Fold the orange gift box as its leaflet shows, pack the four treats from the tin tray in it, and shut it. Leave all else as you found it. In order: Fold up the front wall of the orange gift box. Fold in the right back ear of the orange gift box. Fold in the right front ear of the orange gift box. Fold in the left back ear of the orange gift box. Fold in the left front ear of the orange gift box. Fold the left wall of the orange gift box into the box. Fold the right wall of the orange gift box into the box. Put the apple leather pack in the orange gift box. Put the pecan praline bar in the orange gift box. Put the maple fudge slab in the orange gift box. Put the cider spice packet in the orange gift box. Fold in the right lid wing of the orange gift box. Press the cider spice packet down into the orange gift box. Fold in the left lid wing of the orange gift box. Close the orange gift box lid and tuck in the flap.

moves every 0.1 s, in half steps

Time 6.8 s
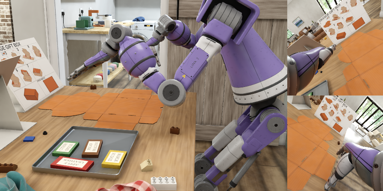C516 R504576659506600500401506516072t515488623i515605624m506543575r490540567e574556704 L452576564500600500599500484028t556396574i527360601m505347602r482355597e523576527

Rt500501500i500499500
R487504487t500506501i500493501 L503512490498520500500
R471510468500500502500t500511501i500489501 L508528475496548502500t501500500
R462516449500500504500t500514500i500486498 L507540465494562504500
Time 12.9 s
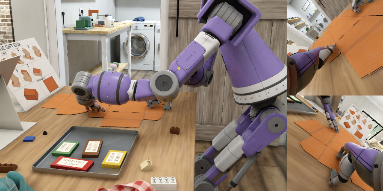C516 R514613593491600501401491511028t516517607i516576608m506543574r490540566e573589656 L444617561485599504489503401030t555396574i528356596m504346601r482355598e516568521

Li501506507m507517515
L506528494i501506507
Lm508517516
Lm508518516
Rt501503499e487496507 Li501506507
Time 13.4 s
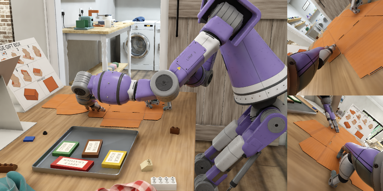C516 R514613593492600501401492511029t516516607i516576608m506543574r490540566e572589656 L444617561485599504489503401030t555396574i527356596m504346601r482355598e516567521

Re454486524
Re426474534
Rt502503499e414466535 Li500507507m508518516
R488506503e414460529
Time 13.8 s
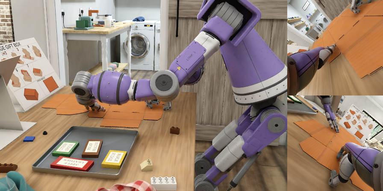C516 R514613593491600501401491511029t515516607i516576608m506543574r490540566e559585662 L444617561485599504489503401030t555396574i527356597m504346601r482355598e516567521

Rt502504499e413456523
Re417452514 Li501506506m508518516
Rt501504498e418448508
Re422444502
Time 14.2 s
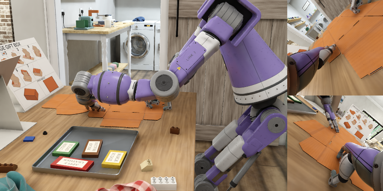C516 R514613593491600500401491511028t516516607i516576608m506543574r490540566e542575666 L444617561485599504489503401030t555396574i527356597m504346601r482355598e516568521

Rt501504498e423440496 Li500506506
Re425436488
Rt502504499e428432481 Lm509518517
Re432430475
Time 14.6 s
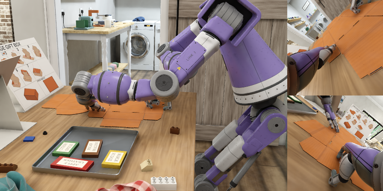C516 R514613593492600500401492510028t516517606i516576608m506543574r490540566e526562664 L444617561485599504489503401030t555396574i527357597m504346601r482355598e516568521

R486504503e437428469
Re441426462
R486504503502502502500e446422454 Lm509519517
Re456428451 Lm509520517
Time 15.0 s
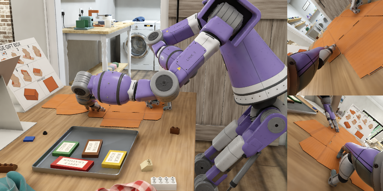C516 R514613593492600500401492510028t517517607i516576608m506543574r490540566e514546656 L444617561485599505489503401030t555396574i527357597m504346602r482355598e516568521

R484498503t501504498
R482492501 Lm509519516
R482484501500502502500t500505498 Li500506506m509518515
R484474501 Li500506506m510518515
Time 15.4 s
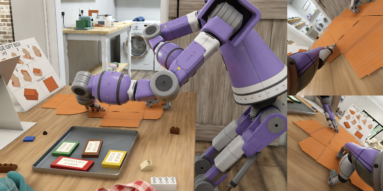C516 R514612593492600501401492511028t518517607i516576608m506543574r490540566e511541653 L444617561485599505489503401029t555396574i526357597m504347602r482355598e516568521

R484466501500502498500t499505497
R482458501499502492500 Li501506507
R478454502499502488500
R474450502499500486500t499506496 Li501506506
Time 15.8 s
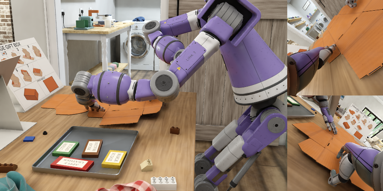C516 R513604593498600500401498511028t517517607i516576608m506543574r490540566e510536657 L444616561485599505489503401029t555396574i526357597m504347602r482355598e516568521

R470446502499500484500e494450529
R464442503499502482500e496444528 Li501505506
R458438503498502480500t499505496e500444532 Lm511517515
R452436504498502478500e503446536 Li501505506
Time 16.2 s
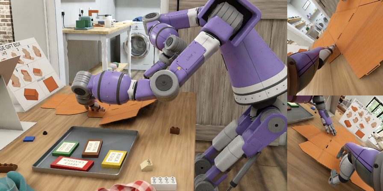C516 R509592594511599499401512511027t516518607i516576608m506543574r490540566e510525663 L444616561485599504489503401029t555396574i526357597m503347602r482355598e516567521

R444436504498502476500 Li501505505
R438438507496500474500 Li502505505
R430436507496500474500t500504497 Li502504504m512518516
R424440508498500474500
